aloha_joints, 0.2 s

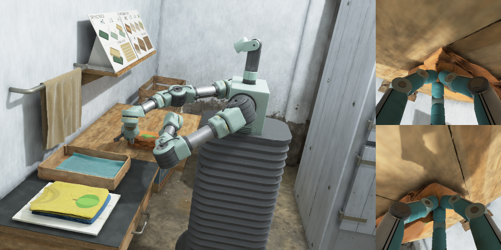R joints 84 -23 -115 34 -148 127 -107, 578 0 850, 14 -63 -76, 44 -65 62, 1, tips 0 -8 147, 8 6 148, -6 6 147. L joints 57 32 -77 128 -153 75 145, 406 -37 847, 24 -61 -75, 34 78 -52, 2, tips 0 9 147, 8 -5 147, -8 -6 148. Torso joints 330. Base. Camera 124 1640 1593, 9 -93 -35, -98 -14 11
[0.987, 0.560, -1.341, 2.236, -2.668, 1.314, 2.532, 0.02, 0.000, 0.009, 0.147, 0.008, -0.005, 0.147, -0.008, -0.006, 0.148, 1.465, -0.395, -2.003, 0.589, -2.588, 2.211, -1.871, 0.01, 0.000, -0.008, 0.147, 0.008, 0.006, 0.148, -0.006, 0.006, 0.147, 0.330, 0.000, 0.000, 0.000]

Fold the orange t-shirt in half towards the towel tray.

[0.986, 0.564, -1.340, 2.240, -2.668, 1.312, 2.533, 0.25, 0.000, -0.018, 0.128, -0.025, 0.015, 0.118, 0.025, 0.015, 0.118, 1.465, -0.399, -2.005, 0.588, -2.589, 2.213, -1.870, 0.26, 0.000, 0.020, 0.128, -0.026, -0.015, 0.117, 0.025, -0.014, 0.117, 0.330, -0.004, 0.025, 0.000]
